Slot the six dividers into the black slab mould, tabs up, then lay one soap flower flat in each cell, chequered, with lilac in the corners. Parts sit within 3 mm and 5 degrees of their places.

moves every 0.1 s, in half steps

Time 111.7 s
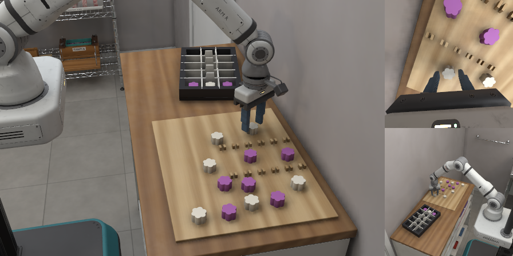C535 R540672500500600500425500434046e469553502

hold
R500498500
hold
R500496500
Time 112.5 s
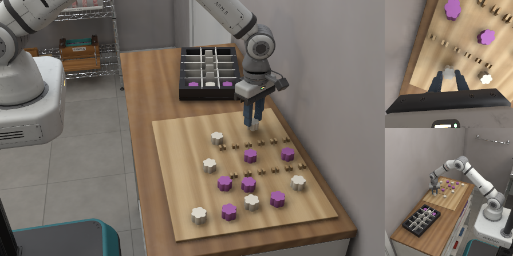C535 R540669500500600500425500434031e468551502

R495424525503500499500
R489426551504498498500
R484444581504498498500
R482470600502498497500
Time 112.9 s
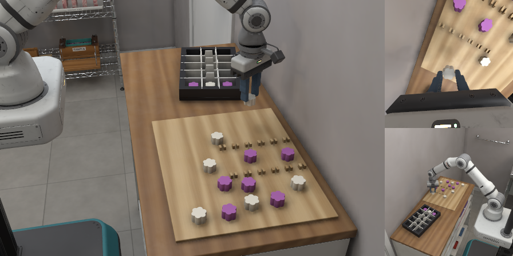C535 R538654512502600502426503433031e461542507

R480488608505498496500
R479496610505498496500
R479500610505498496500
R479500610505498496500
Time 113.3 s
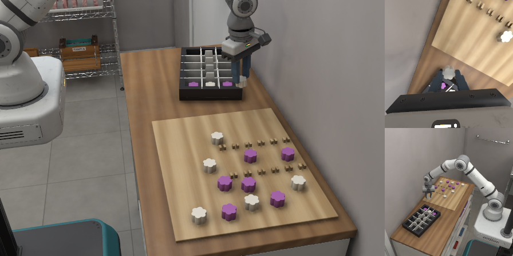C535 R534654535505600504427507432031e458539518

R479500610505498496500
R480500608505498496500
R479504610505498496500
R481508602504498498500
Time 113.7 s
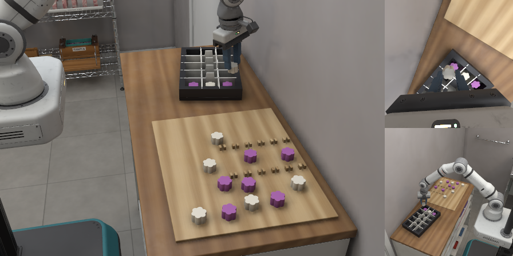C535 R530654558508599507428511431031e455539528

R483512587504498498500
R488516562
R493516533
R498510512
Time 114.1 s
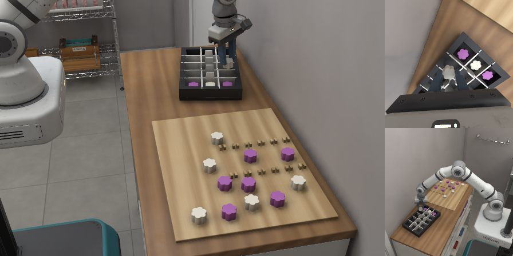C535 R528657569509599508429512431031e454542535

hold
hold
hold
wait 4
R500514500
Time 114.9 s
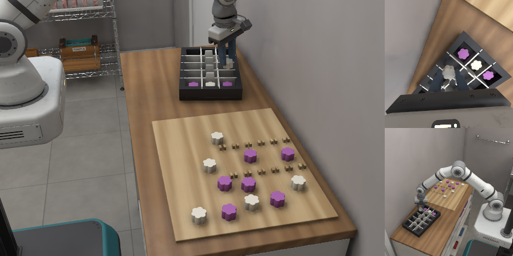C535 R528658569509599508429512431031e455542536

R502528501
R502538501
R500538500
R498534499
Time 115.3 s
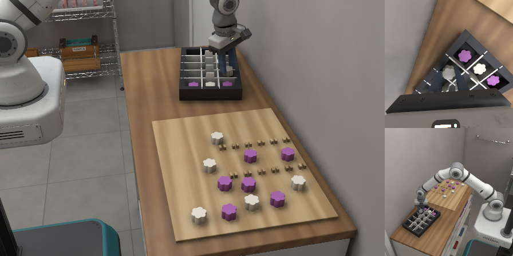C535 R528665569509599508429512431031e457546537

R499526497
R496512495
R492504491499500502500
R492502493493500508500
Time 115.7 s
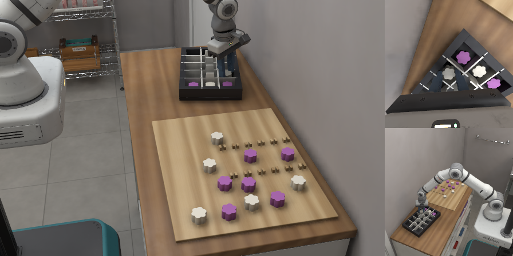C535 R527668568508599508429511431031e458547537

R498508496485500514500
R500510500486500513500
R502510501491500508500
hold
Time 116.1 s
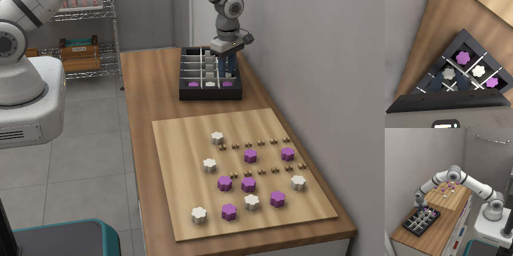C535 R527670568500600500428500430031e461552539

hold
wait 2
R500500500500500500510
R500500500500500500503
hold
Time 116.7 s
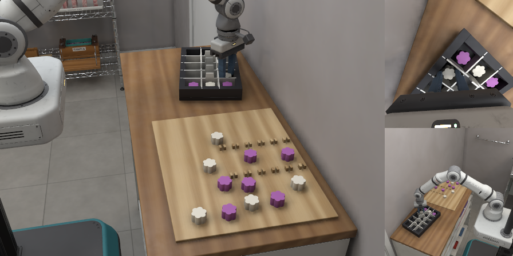C535 R527670568500600500428500430031e461552540

R500498500
hold
R502496501
hold
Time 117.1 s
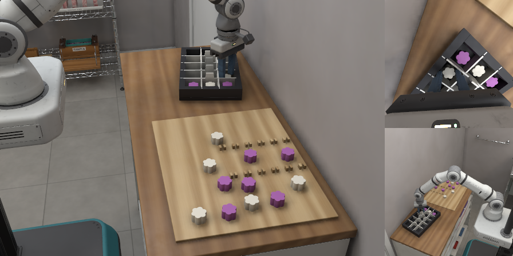C535 R527670568499600500428499430033e461552540

hold
hold
hold
R502498501501500498495
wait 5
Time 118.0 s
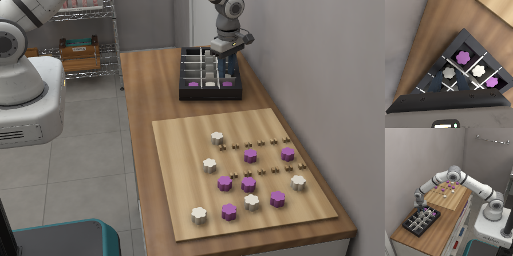C535 R527670568500600500428499430033e461552540

hold
R498498499
hold
R498496499
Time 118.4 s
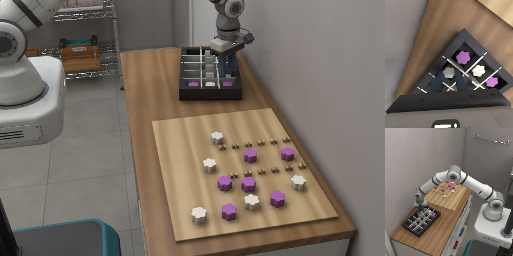C535 R527669568500600500428500430028e461552539

R500488500
R500478500
R501462489
R503444467
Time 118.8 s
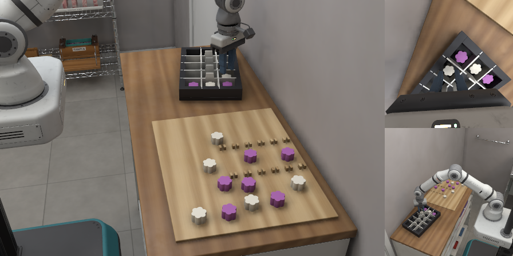C535 R527665568500600500428500430028e459549538

R504442436500502500500
R507460407500504500500
R509482390
R512494385499504502500
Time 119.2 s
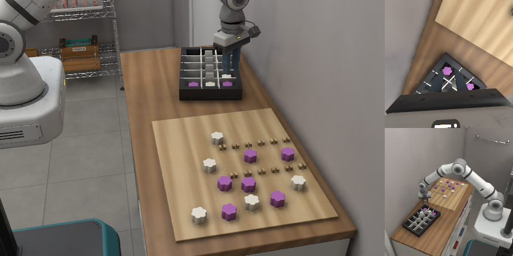C535 R529656548500600500427500432028e457542528

R510498384
R510498384500502500500
R509500383500502500500
R510500384500504500500
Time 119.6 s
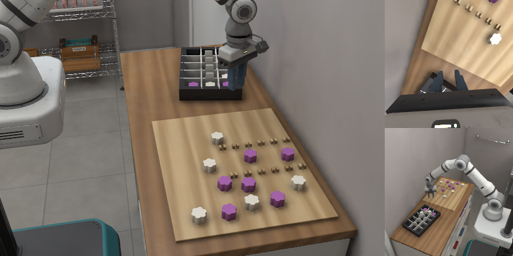C535 R531656524500600500425500433028e458540516

R510500384
R510500384498504499500
R510500384
R510500384
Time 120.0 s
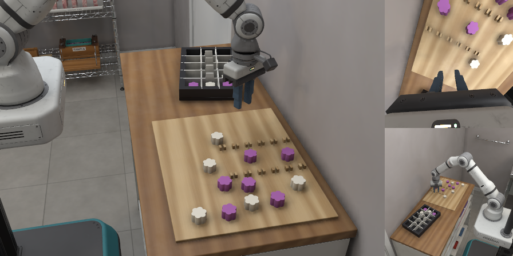C535 R533656500500600500424500435028e459540504

R510502384500504500500
R510506384
R510512393
R509520406497502501500
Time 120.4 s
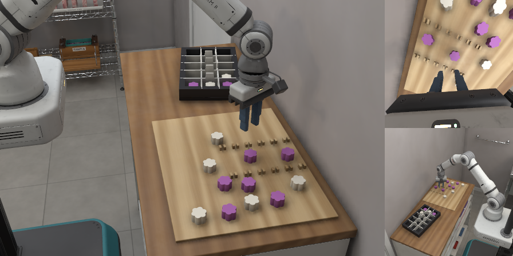C535 R535658477500600501423500437028e461543491

R505524434
R504520465
R500514488
hold
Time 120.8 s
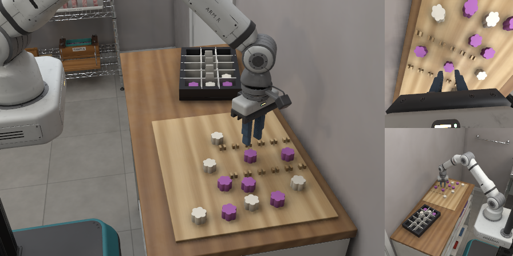C535 R535662470500600500422499437028e463547487

hold
hold
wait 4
R500504500500500500518
R500510500
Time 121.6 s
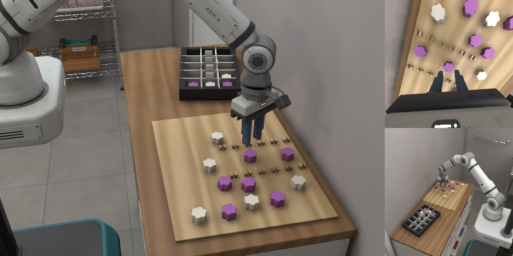C535 R535662470500600500422499437028e463547487

R500524500
R500536500501502498500
R500538500
R500532500
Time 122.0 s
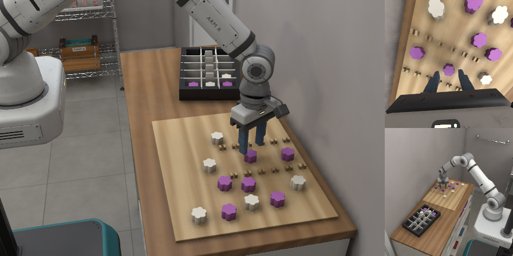C535 R535669470500600500422500438046e465550486

R500522500
R502512501
R500504500
hold
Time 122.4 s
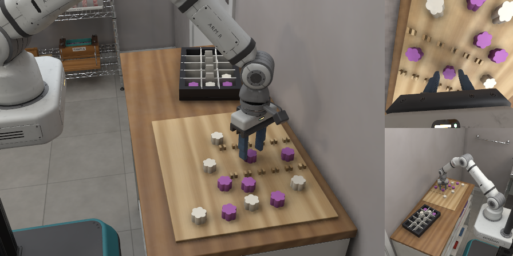C535 R535672470500600500422500438046e466552486

hold
hold
R500500500500500500481
hold
hold
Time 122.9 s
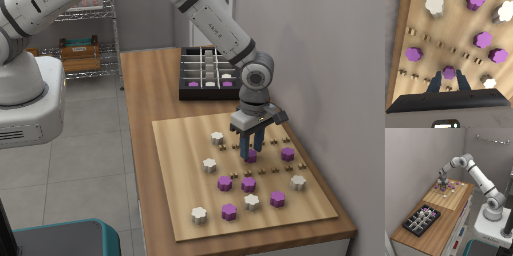C535 R535672470500600500422500438037e466552486

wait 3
R500498500
R500494500
R500482500
R499464502
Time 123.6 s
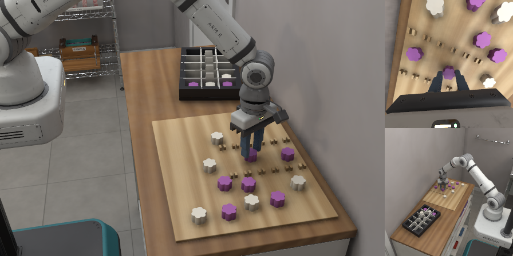C535 R535671470500600500422500438031e466551486

R497444510
R493424524503498499500
R489426549
R483444575503496499500
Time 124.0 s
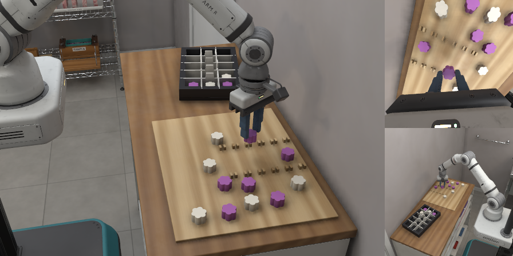C535 R534657475501600501422502437031e460543489

R480470597501496498500
R478488605502498497500
R477498606504498498500
R477500606504496498500
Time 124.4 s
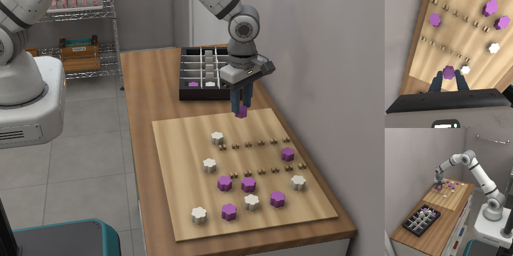C535 R530653496503600502424504436031e456536500

R477498606504496498500
R475498605504498498500
R477500606504498498500
R477500606504496498500
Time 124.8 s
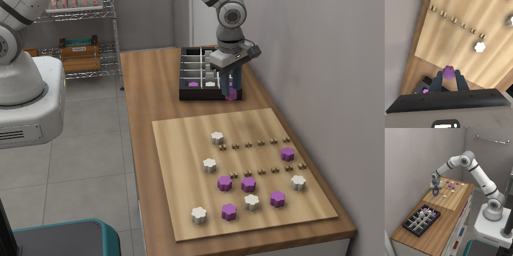C535 R525653518505600504425506434031e453533510

R477500606
R475500605504498498500
R477500606504498498500
R478498605504496498500
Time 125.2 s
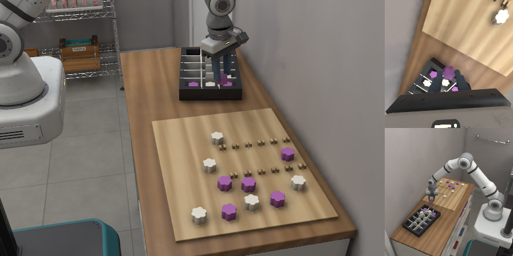C535 R520654540506600506427509433031e450532521

R478500605504496498500
R478504605
R480508597502498497500
R483514582
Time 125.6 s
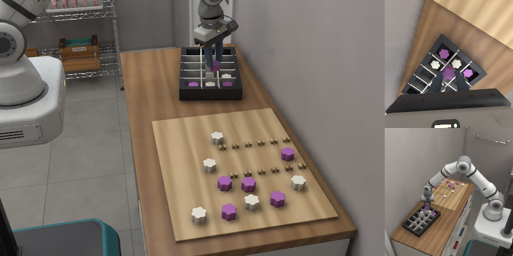C535 R516654561508599508428511431031e448533531

R485516558
R491514532
R498508512
hold
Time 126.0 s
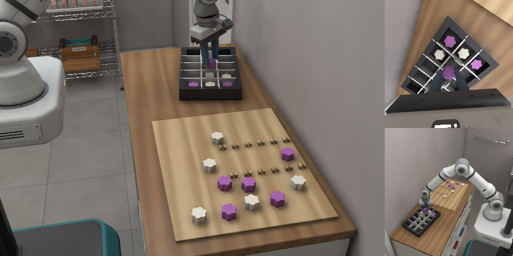C535 R514657570509599508428512431031e448535536

hold
hold
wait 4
R498514499
R498526499502498501500
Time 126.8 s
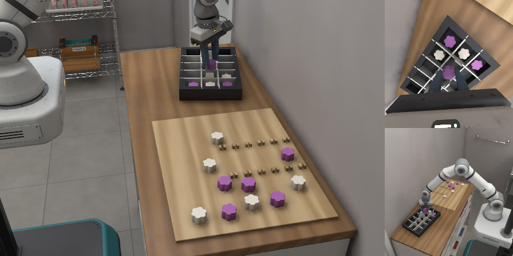C535 R514658570509599508428512431031e448536536

R498532499
R499524497
R499514493
R500506491
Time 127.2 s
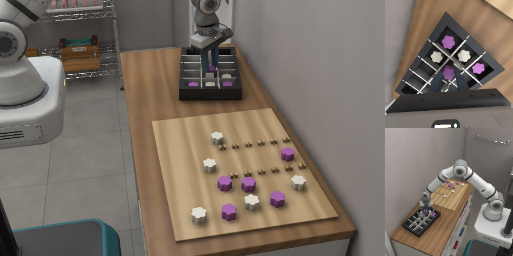C535 R514663569508599509429512431031e451538536

R499504493
R499510497
R497514501
R499518502
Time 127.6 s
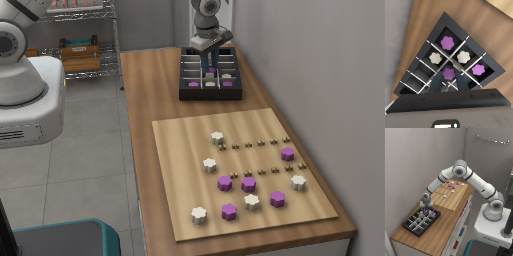C535 R514665568508599509429512431031e451539536

R499516502
R499514502
R496508500
R491504500
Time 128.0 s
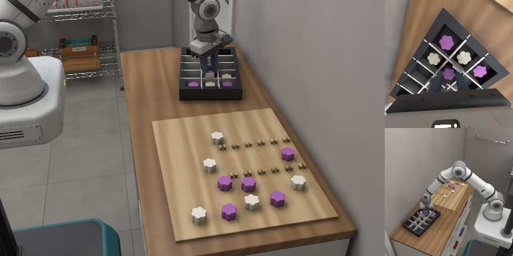C535 R514668569508599509429512431031e452540537

R493504501492500507500
R496508500486500513500
R500510500488500514500
R503508499492500509500
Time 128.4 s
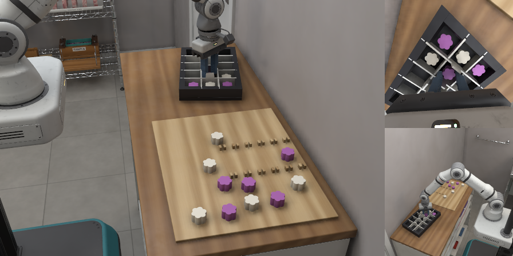C535 R513669569501600502429502430031e454543539

hold
hold
hold
R500500500500500500510
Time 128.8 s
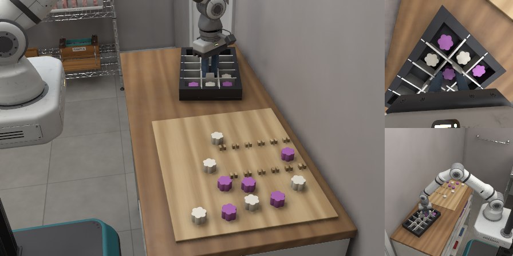C535 R514670569500600501429500430031e455544540

R500500500500500500503
hold
hold
R500498500
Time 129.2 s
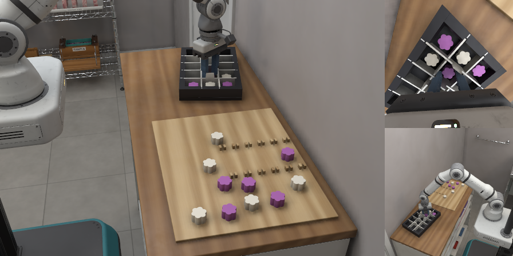C535 R514670569500600501429500430034e455545540

hold
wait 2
R500498500500500500494
hold
hold
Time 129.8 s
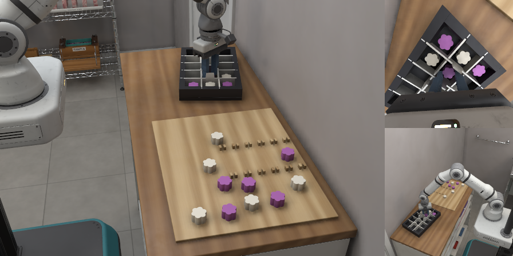C535 R514670569500600501429500430030e455544540

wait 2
R498496499
R498488499
R500472500
R499456497500498500500
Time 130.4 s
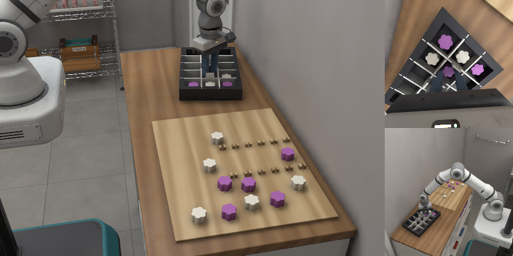C535 R513667569499600501429500430028e454543539

R500448479500492500500
R501450454500488500500
R503464426500482500500
R505478406500476500500
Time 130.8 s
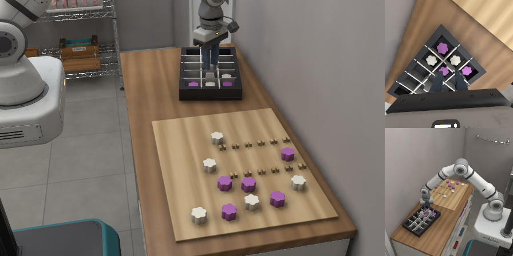C535 R514658563500600501433500426028e450536533

R504492396498472499500
R503498394498472499500
R501500393500472500500
R502500391500474500500
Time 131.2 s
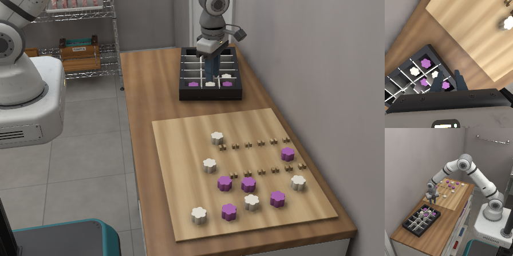C535 R514656541500600500449500414028e450532522

R504498392498474499500
R504498392497472501500
R504500392499472502500
R504502392500472500500
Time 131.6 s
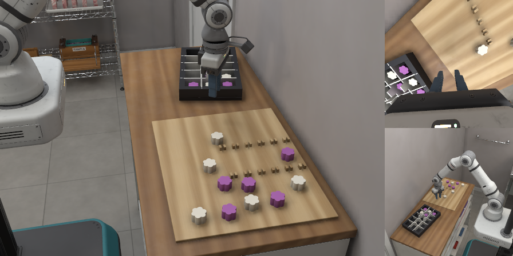C535 R515656516500600500469500405028e450531510

R503506394498472499500
R501510397498474499500
R502518411500480500500
R504522429500488500500
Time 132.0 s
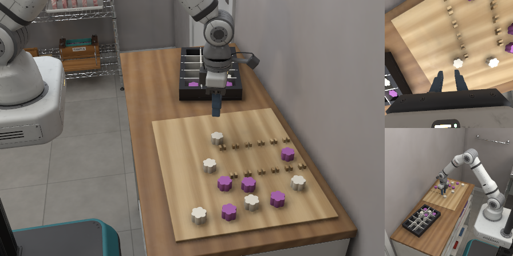C535 R515658495500600501486501401028e451532500

R501522457497494501500
R499516481
R500508496
hold
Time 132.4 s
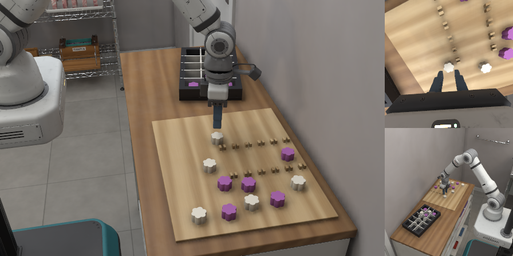C535 R515662489500600500489500401028e453534497

R500500500
hold
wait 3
R500504500501498498518
R500510500
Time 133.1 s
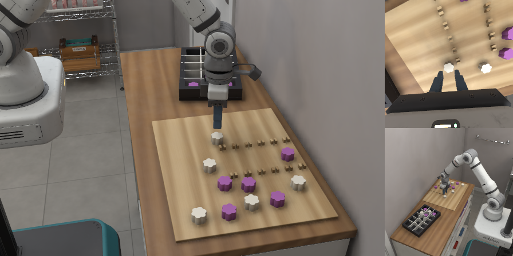C535 R515662489500600500490500401028e454534497

R497524501
R499536502
R499540502
R500532500
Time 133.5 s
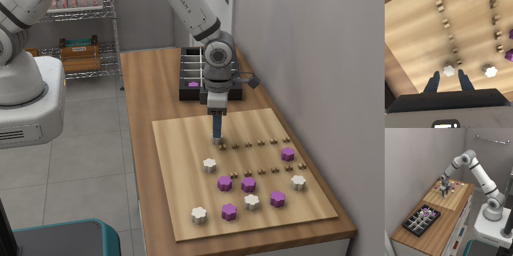C535 R515669489500600500490500401046e457537496

R500522500
R500512500
R500506500
hold
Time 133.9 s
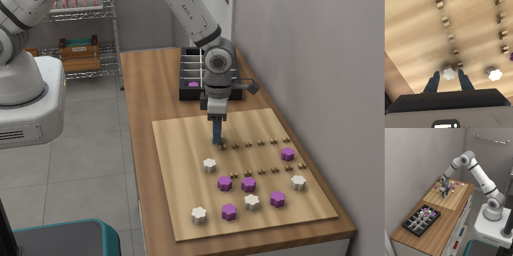C535 R515672489500600500490500401046e459539496

hold
hold
R500500500500500500481
hold
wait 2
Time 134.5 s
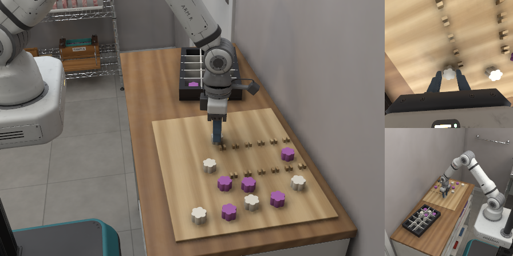C535 R515672489500600500490500401032e459539496

hold
hold
R500496500
R498492499
R498482499
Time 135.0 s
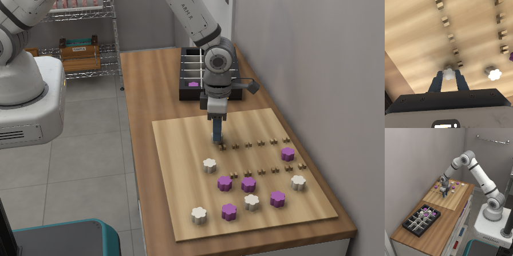C535 R515671489500600500490500401031e458539496

R500466500500498500500
R500444509502492501500
R495426525502484504500
R488426550502476504500
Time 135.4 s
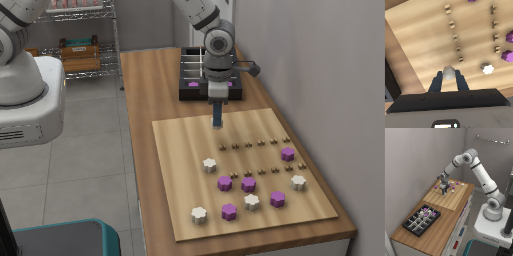C535 R515659492499600501498501400031e453533497

R482444580502470504500
R478470600503468502500
R477488609505466503500
R477498609505466503500
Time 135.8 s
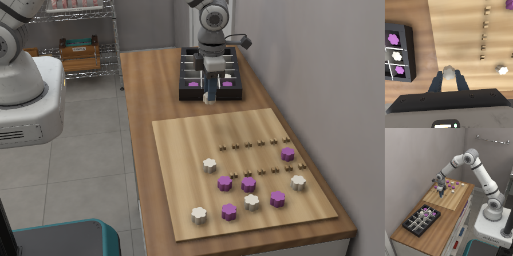C535 R510653513497600503521504402031e447528507

R479498610505466503500
R479498610506468501500
R476498611506468501500
R477500609506466501500
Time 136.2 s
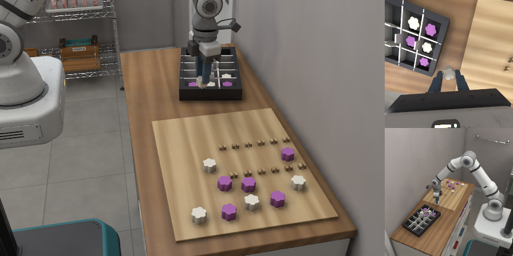C535 R506653536495600505544507410031e446528517

R477500609506466501500
R477502609506468501500
R476504608506468501500
R480508601506472501500
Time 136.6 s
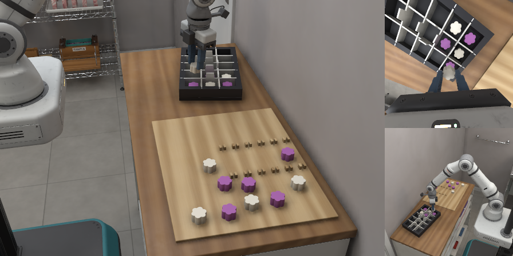C535 R501654559492599507563511423031e445529528

R483514587504480500500
R488516562504488500500
R493514533
R499508511
